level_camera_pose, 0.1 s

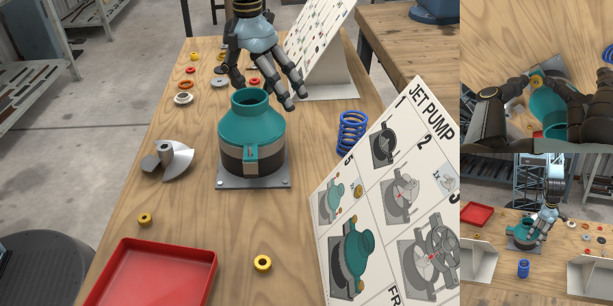R 13 411 752, -1 100 0, 81 1 -59, 26, tips 0 -26 175, 30 116 164, 0 23 178, -30 116 164. Base. Camera 536, -6 62 78, 100 9 0
R503603438499600500581501441026t500500500i500500500m500500500r500500500 B500500500

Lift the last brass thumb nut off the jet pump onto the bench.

R503603438499600500588500452013t500506499i500502499m500488496r500501499
